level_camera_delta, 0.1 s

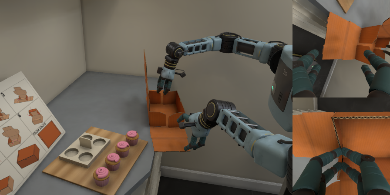R 97 522 1123, -22 98 -1, 5 1 -100, 0, tips 17 -4 130, 19 5 130, -19 4 130, -19 -5 131. L 172 523 754, -29 77 57, -22 -63 75, 93, tips 18 54 131, 19 -55 131, -19 -55 131, -19 54 131. Base. Camera 1463, 1 45 89, 100 -3 0

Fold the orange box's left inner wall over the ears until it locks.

R500511502500500498500t501502499i500493497m500494497r500507497 L489543461506493502499t500500501i500501500m500500500r500500500 B500500500
